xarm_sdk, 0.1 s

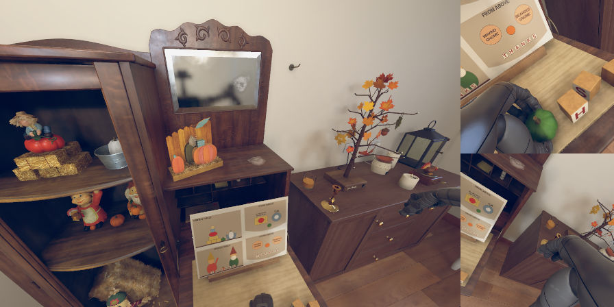R 312 -399 487, 0 0 -100, 99 14 0, 96, tips 15 -12 123, 21 106 124, 4 106 125, -13 107 122, -28 104 102. L 305 -119 36, 2 -26 -97, -100 -7 0, 43, tips 15 -18 124, 21 -76 126, 4 -74 125, -12 -70 122, -27 -72 109. Base. Camera 81 3 768, 89 6 -44, 7 -100 0
right.set_servo_cartesian([312.3, -398.5, 486.8, 180.0, -0.2, 97.8])
right.set_gripper_position(850)
right.move_thumb(14.9, -12.1, 123.1)
right.move_index(21.1, 105.7, 124.2)
right.move_middle(4.0, 106.3, 125.3)
right.move_ring(-12.5, 106.7, 121.6)
right.move_little(-28.1, 104.4, 102.2)
left.set_servo_cartesian([305.3, -118.8, 35.8, 179.8, -15.1, -85.8])
left.set_gripper_position(378)
left.move_thumb(15.4, -17.6, 124.2)
left.move_index(21.4, -75.9, 125.5)
left.move_middle(4.1, -74.5, 125.0)
left.move_ring(-12.3, -69.6, 121.6)
left.move_little(-27.2, -71.9, 109.3)
base.move(0.0, 0.0, 0.0)

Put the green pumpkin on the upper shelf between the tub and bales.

right.set_servo_cartesian([312.2, -398.4, 486.9, 180.1, -0.2, 97.8])
left.set_servo_cartesian([305.5, -119.7, 51.9, 179.8, -15.1, -85.8])
left.set_gripper_position(248)
left.move_thumb(16.3, -31.2, 122.2)
left.move_index(20.7, -65.7, 123.9)
left.move_middle(4.1, -69.9, 124.0)
left.move_ring(-12.3, -68.2, 121.6)
left.move_little(-27.3, -70.5, 109.3)
base.move(-0.1, 0.0, 0.0)
